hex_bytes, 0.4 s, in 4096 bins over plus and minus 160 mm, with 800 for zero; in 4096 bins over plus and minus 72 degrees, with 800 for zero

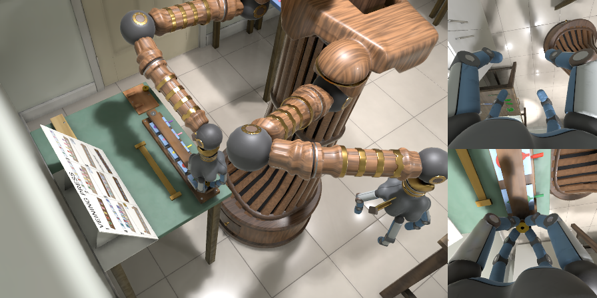R 10 1295 728, -1 100 0, 94 1 -33, 22, tips 0 -21 179, 22 -1 179, 1 21 179, -20 0 179. L 514 1039 483, 0 100 0, -95 0 32, 122, tips 0 74 179, 67 0 179, 0 -67 179, -67 0 179. Camera 1383, 5 83 56, 100 -6 0

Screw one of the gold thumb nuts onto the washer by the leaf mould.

8028018017FB808C9CF658008008008008008008008008008008008008007FF8008008008006AB8007E38007E580080080081B80081B800800
